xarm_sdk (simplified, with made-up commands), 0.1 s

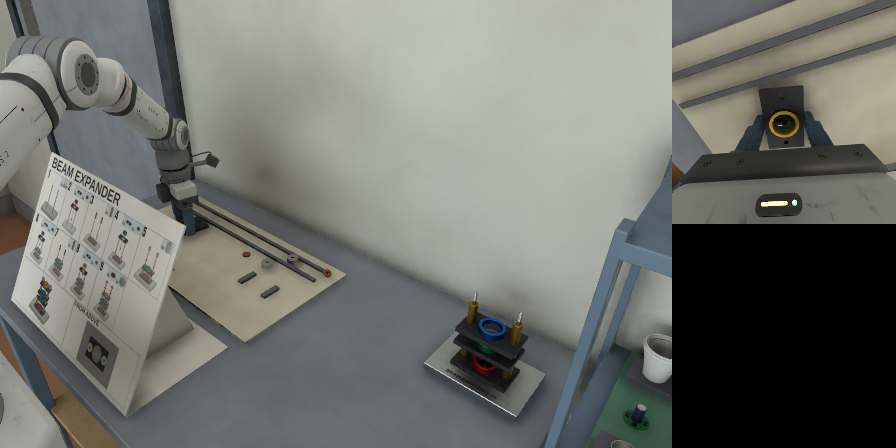R 635 389 23, 0 0 -100, -21 -98 0, 55. Base. Camera 93 -557 629, 65 57 -51, 66 -75 0
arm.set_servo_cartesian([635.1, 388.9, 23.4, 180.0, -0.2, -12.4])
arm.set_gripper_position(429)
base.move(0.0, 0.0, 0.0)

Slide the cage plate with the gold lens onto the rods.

arm.set_servo_cartesian([637.9, 357.9, 43.1, 180.0, -0.2, -7.9])
arm.set_gripper_position(352)
